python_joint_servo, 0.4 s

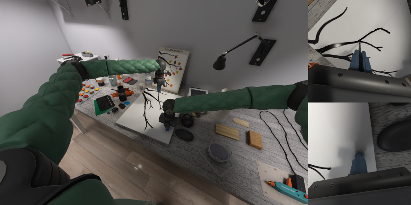R joints 90 17 -112 114 81 -70 102, 576 103 789, 0 0 -100, -6 -100 0, 0. L joints 87 45 -94 94 87 -85 -4, 840 256 897, 0 1 -100, -80 -60 0, 7. Torso joints 638. Base. Head 21 41. Camera 143 33 1405, 70 27 -66, 35 -93 0
right.servo_j([1.578, 0.298, -1.949, 1.987, 1.407, -1.222, 1.779])
right.gripper.move(0.000)
left.servo_j([1.518, 0.794, -1.633, 1.642, 1.516, -1.476, -0.072])
left.gripper.move(0.007)
torso.move(0.638)
base.move(0.000, 0.000, 0.000)
head.move(0.363, 0.710)

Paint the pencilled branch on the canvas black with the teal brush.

right.servo_j([1.580, 0.295, -1.953, 1.987, 1.407, -1.219, 1.782])
left.servo_j([1.563, 0.891, -1.640, 1.732, 1.541, -1.497, -0.037])
left.gripper.move(0.000)
torso.move(0.636)
base.move(0.000, 0.000, 0.001)
